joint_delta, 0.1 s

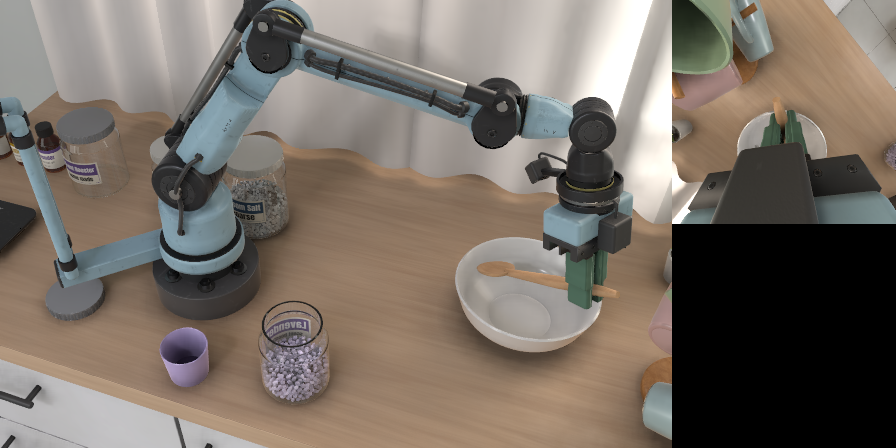R joints -50 33 103 -11 79 41, 366 373 158, 26 3 -96, 17 -99 2, 10. Camera 752 -139 769, -68 32 -66, 43 90 0

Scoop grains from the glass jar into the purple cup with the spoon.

R501403473456510578490
